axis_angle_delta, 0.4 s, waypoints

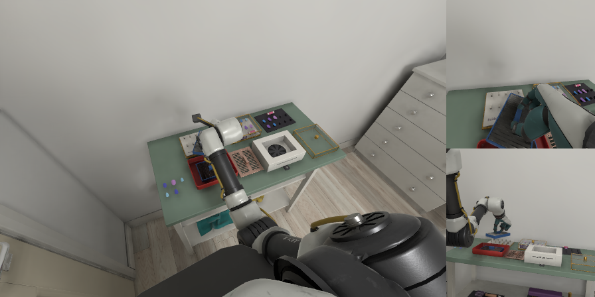R 577 -227 107, 28 35 -89, 81 -59 2, 15, tips 15 25 124, 15 65 125, 7 46 63, -10 42 56, -22 42 51. Base. Camera 67 -38 691, 57 -30 -77, -45 -89 1

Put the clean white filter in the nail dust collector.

position: -4.1 -8.6 0.0; rotation: -0.07 0.01 -1.00 17.9; gripper: 0.0; thumb: 0.1 1.2 -0.2; index: 0.2 -1.1 -0.3; middle: 0.0 -0.1 0.1; ring: 0.0 0.1 0.0; little: 0.1 -0.1 0.0
